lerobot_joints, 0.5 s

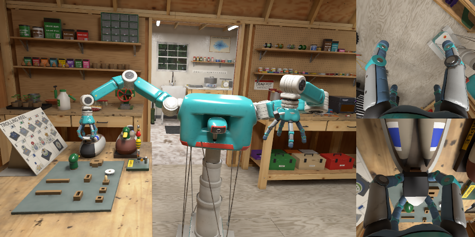R joints 45 127 -89 83 -39 58 71, 194 -744 131, 14 5 -99, 50 86 12, 59, tips 0 -36 122, 37 0 122, 0 36 122, -35 0 122. L joints 99 57 -66 81 -76 106 -42, 509 249 300, 1 0 -100, 0 -100 0, 126, tips 0 73 123, 73 0 123, 0 -73 123, -73 0 123. Torso joints 412. Base. Camera 1424 -65 569, -97 -12 -23, -13 99 4
{"right_j1.pos": 44.7, "right_j2.pos": 127.2, "right_j3.pos": -88.5, "right_j4.pos": 82.6, "right_j5.pos": -39.3, "right_j6.pos": 58.3, "right_j7.pos": 71.4, "right_grip.pos": 47, "right_thumb_x.pos": 0.0, "right_thumb_y.pos": -36.5, "right_thumb_z.pos": 122.3, "right_index_x.pos": 37.3, "right_index_y.pos": 0.0, "right_index_z.pos": 122.1, "right_middle_x.pos": 0.0, "right_middle_y.pos": 35.8, "right_middle_z.pos": 122.2, "right_ring_x.pos": -35.3, "right_ring_y.pos": 0.0, "right_ring_z.pos": 122.0, "left_j1.pos": 99.2, "left_j2.pos": 57.3, "left_j3.pos": -66.4, "left_j4.pos": 80.8, "left_j5.pos": -75.9, "left_j6.pos": 106.3, "left_j7.pos": -42.2, "left_grip.pos": 100, "left_thumb_x.pos": 0.0, "left_thumb_y.pos": 72.7, "left_thumb_z.pos": 123.1, "left_index_x.pos": 72.8, "left_index_y.pos": 0.0, "left_index_z.pos": 123.1, "left_middle_x.pos": 0.0, "left_middle_y.pos": -72.8, "left_middle_z.pos": 123.1, "left_ring_x.pos": -72.8, "left_ring_y.pos": 0.0, "left_ring_z.pos": 123.1, "t1.pos": 412.2, "forward.pos": 0.0, "left.pos": 0.0, "turn_left.pos": 0.0}

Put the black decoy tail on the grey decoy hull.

{"right_j1.pos": 44.2, "right_j2.pos": 125.7, "right_j3.pos": -90.5, "right_j4.pos": 82.7, "right_j5.pos": -38.3, "right_j6.pos": 55.5, "right_j7.pos": 70.5, "right_grip.pos": 35, "right_thumb_x.pos": 0.0, "right_thumb_y.pos": -2.1, "right_thumb_z.pos": 105.6, "right_index_x.pos": -10.6, "right_index_y.pos": 0.0, "right_index_z.pos": 94.2, "right_middle_x.pos": 2.0, "right_middle_y.pos": -10.3, "right_middle_z.pos": 95.2, "right_ring_x.pos": 9.2, "right_ring_y.pos": 0.0, "right_ring_z.pos": 96.1, "left_j1.pos": 99.2, "left_j2.pos": 57.2, "left_j3.pos": -66.4, "left_j4.pos": 80.8, "left_j5.pos": -75.9, "left_j6.pos": 106.3, "left_j7.pos": -42.1, "left_grip.pos": 100, "left_thumb_x.pos": 0.0, "left_thumb_y.pos": 72.7, "left_thumb_z.pos": 123.1, "left_index_x.pos": 72.8, "left_index_y.pos": 0.0, "left_index_z.pos": 123.1, "left_middle_x.pos": 0.0, "left_middle_y.pos": -72.8, "left_middle_z.pos": 123.1, "left_ring_x.pos": -72.8, "left_ring_y.pos": 0.0, "left_ring_z.pos": 123.1, "t1.pos": 412.2, "forward.pos": 0.1, "left.pos": 0.0, "turn_left.pos": 0.0}
